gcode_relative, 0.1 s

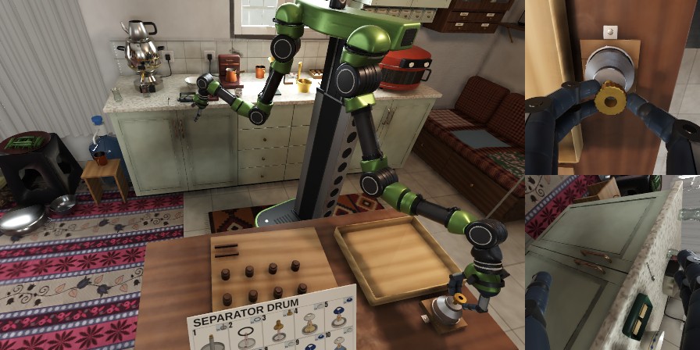R 445 -647 152, 50 -60 -62, 40 -47 79, 126, tips 0 -75 146, 12 74 147, -12 74 147. L 104 845 129, 0 0 -100, 38 92 0, 25, tips 0 21 145, 12 -21 146, -12 -21 146. Base. Camera 862 849 902, -43 -64 -64, -86 51 6

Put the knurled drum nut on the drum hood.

T2 G91 G1 X0.4 Y-0.9 Z-3.1 A0.0 B0.0 C0.0 S10.8
